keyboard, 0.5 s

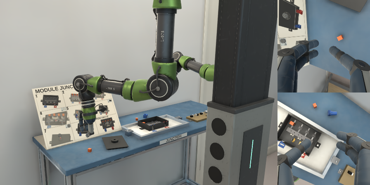R 129 412 1580, -34 90 29, 31 -18 93, 51, tips 0 -35 145, 12 33 146, -12 33 147. L -236 474 1192, -20 89 42, 49 46 -74, 21, tips 0 20 145, 12 -18 147, -12 -18 147. Base. Camera 1434, 0 24 97, 100 0 0

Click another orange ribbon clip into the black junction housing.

R> d104 r33 w81 i3 e16 j17 x1 L> d5 f42 s3 k12 e16 l4
